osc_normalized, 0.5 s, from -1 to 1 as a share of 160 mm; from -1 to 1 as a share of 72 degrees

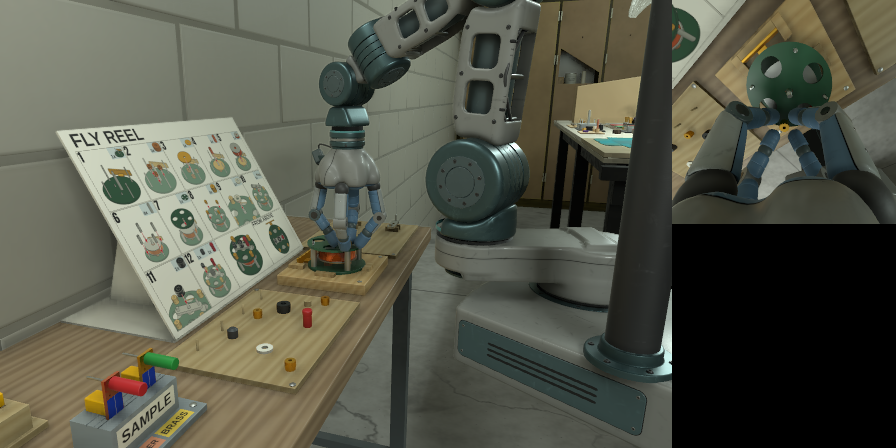R 404 164 75, 0 0 -100, -79 -61 0, 24, tips 0 -21 157, 22 0 157, 0 22 157, -21 0 157. Base. Camera -233 713 317, 75 -62 -25, -64 -77 -1

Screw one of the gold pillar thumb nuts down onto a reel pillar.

[-0.001, 0.002, 0.005, -0.001, 0.000, 0.303, 0.70, 0.000, 0.000, 0.000, 0.000, 0.000, 0.000, 0.000, 0.000, 0.000, 0.000, 0.000, 0.000, 0.000, 0.000, 0.000]
